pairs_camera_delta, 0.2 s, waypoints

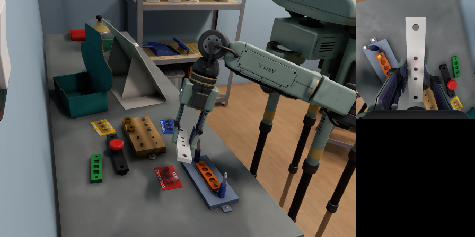R 16 50 781, -28 91 31, -96 -25 -13, 34. Base. Camera 611, 7 -86 -51

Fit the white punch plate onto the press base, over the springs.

position x=+25 y=-2 z=+7 rotation rx=+5.3 ry=-5.2 rz=-6.2 grip=-10 | base forward=+0 left=+0 turn_left=+0.0
